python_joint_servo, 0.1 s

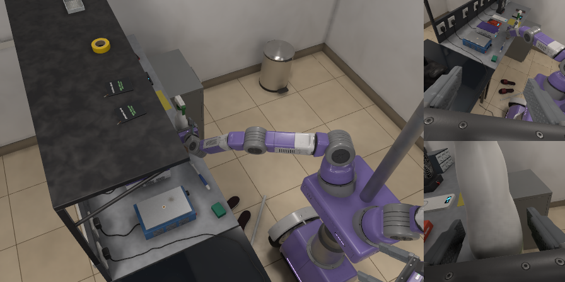R joints 32 78 -30 42 88 -46 131, 482 -745 81, 1 -97 -26, -100 -1 0, 94. L joints -33 -11 -51 83 34 96 93, 340 274 570, 30 -82 -49, -94 -34 -1, 94. Torso joints 210. Camera 852 386 1497, -26 -55 -80, -90 43 1
right.servo_j([0.553, 1.360, -0.525, 0.727, 1.535, -0.802, 2.279])
right.gripper.move(0.094)
left.servo_j([-0.569, -0.188, -0.893, 1.444, 0.588, 1.679, 1.625])
left.gripper.move(0.094)
torso.move(0.210)

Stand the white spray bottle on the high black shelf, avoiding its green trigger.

right.servo_j([0.552, 1.352, -0.522, 0.737, 1.536, -0.796, 2.281])
right.gripper.move(0.054)
